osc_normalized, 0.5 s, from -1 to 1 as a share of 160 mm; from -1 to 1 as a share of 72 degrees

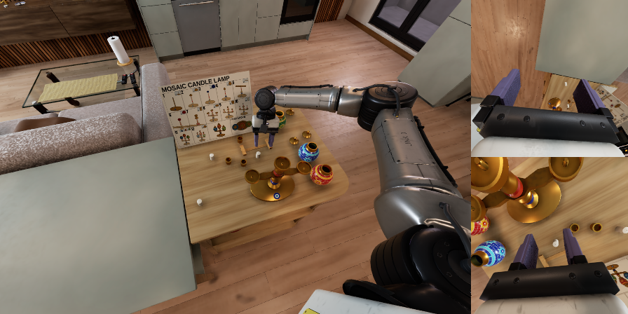R 462 -418 183, -34 31 -89, 68 74 0, 46. L 420 310 445, 0 0 -100, 93 -36 0, 94. Base. Camera 212 -46 749, 40 -36 -84, -66 -75 0

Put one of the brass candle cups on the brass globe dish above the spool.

[0.596, -0.119, -0.364, -0.121, -0.167, 0.139, 0.02, 0.000, 0.000, 0.000, 0.000, 0.000, 0.000, -1.00, 0.000, 0.000, 0.000]
